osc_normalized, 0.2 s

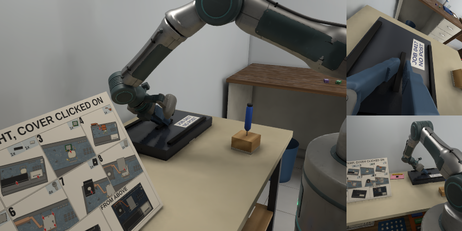R 657 -69 56, -10 -75 -65, -99 -1 17, 12. Base. Camera 65 802 471, 51 -79 -35, -84 -54 -1

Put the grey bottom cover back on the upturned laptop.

[-0.001, 0.000, -0.018, 0.000, 0.000, 0.000, 1.00, 0.000, 0.000, 0.000]
